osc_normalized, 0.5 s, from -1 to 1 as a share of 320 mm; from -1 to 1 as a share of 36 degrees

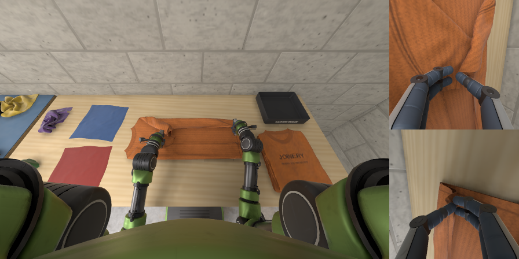R 548 -249 38, 61 0 -79, -77 -21 -60, 0, tips 0 -4 141, 12 6 144, -12 7 144. L 457 189 53, 59 0 -81, 79 -23 57, 4, tips 0 11 145, 12 -10 147, -12 -10 147. Base. Head 0 58. Camera 100 0 721, 53 0 -85, 0 -100 0

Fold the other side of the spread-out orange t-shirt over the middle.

[0.001, 0.000, -0.001, 0.000, 0.000, 0.000, 1.00, 0.000, 0.000, 0.000, 0.000, 0.000, 0.000, 0.000, 0.000, 0.000, 0.053, 0.012, 0.043, 0.045, 0.199, -0.081, 0.65, 0.000, 0.020, -0.001, 0.000, -0.019, -0.001, 0.000, -0.019, -0.001, 0.000, 0.000, 0.000, 0.000, 0.000]
